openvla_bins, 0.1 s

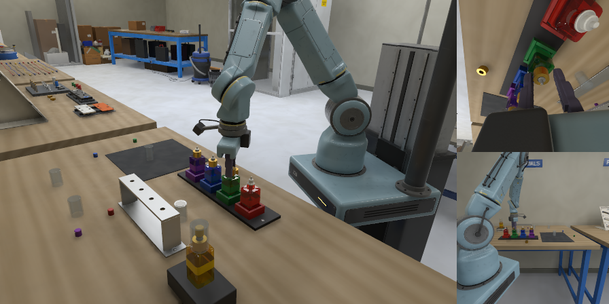R 8 35 808, -2 91 40, -20 39 -90, 31. Base. Camera 448, 2 -92 -40

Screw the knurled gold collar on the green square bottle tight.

127 128 128 128 128 128 54 128 128 128
